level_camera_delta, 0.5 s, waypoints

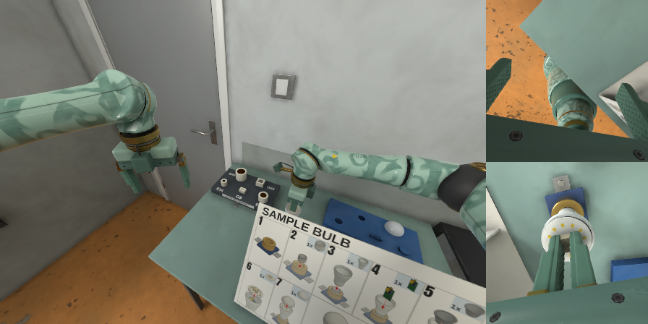R 180 470 362, 0 100 0, 46 0 89, 8. L -203 292 291, 0 100 0, 99 0 14, 110. Base. Camera 589, 0 60 80, 100 0 0

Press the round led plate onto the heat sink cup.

R501501501500500500492 L500500500
